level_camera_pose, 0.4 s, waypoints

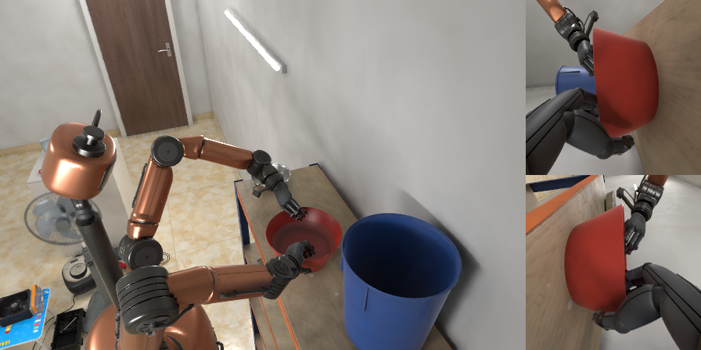R 75 836 724, 57 78 25, -4 -28 96, 32, tips 12 17 104, 18 61 106, 3 62 105, -11 62 102. L 69 835 925, 70 69 -18, -2 27 96, 31, tips 13 -18 104, 18 -61 105, 3 -61 105, -10 -62 102. Camera 2393, -3 59 81, 100 6 0
R519709431557578525496472596032t500500500i500500500m500500500r500500500 L517709481570569482498527596031t500500500i500500500m500500500r500500500

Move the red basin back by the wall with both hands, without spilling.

R519709431558578525496473596014t500508500i500487500m500490500r500491500 L517709481571569482497528596017t500494500i500509500m500509500r500509500
